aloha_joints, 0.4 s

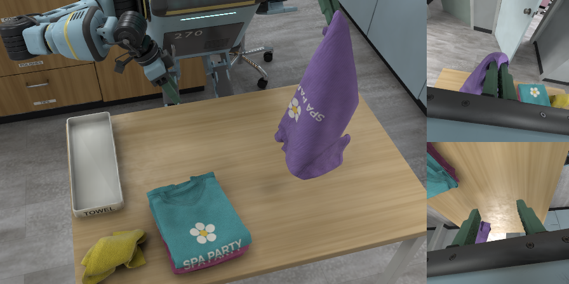R joints 138 58 -83 125 108 -75 -21, 440 -158 992, 16 42 -89, -99 3 -16, 60. L joints 154 35 -74 98 -117 89 59, 602 167 1276, 91 -1 -42, -1 -100 0, 4. Torso joints 318. Base. Camera 1354 -285 1828, -64 17 -75, 24 97 1
[2.694, 0.610, -1.293, 1.712, -2.048, 1.553, 1.036, 0.03, 2.404, 1.004, -1.443, 2.178, 1.885, -1.301, -0.363, 0.54, 0.318, 0.000, 0.000, 0.000]

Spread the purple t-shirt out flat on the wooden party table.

[2.695, 0.607, -1.294, 1.713, -2.049, 1.555, 1.038, 0.02, 2.404, 1.008, -1.442, 2.180, 1.885, -1.300, -0.365, 0.54, 0.318, 0.025, 0.036, 0.000]
